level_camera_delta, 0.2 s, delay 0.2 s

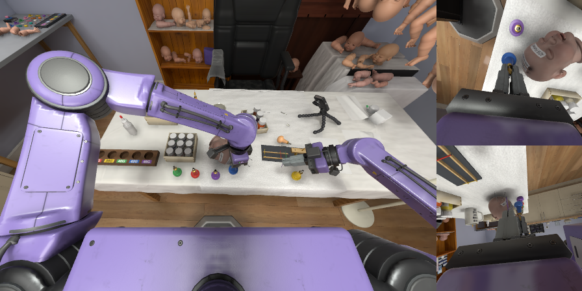R 260 504 239, -76 63 14, -18 -1 -98, 0. L 63 516 242, 0 100 0, -17 0 99, 10. Base. Head 0 58. Camera 653, 0 85 53, 100 0 0

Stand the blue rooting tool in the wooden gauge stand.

R472492493504500518499 L394446521500410500490 B500500500 E500499
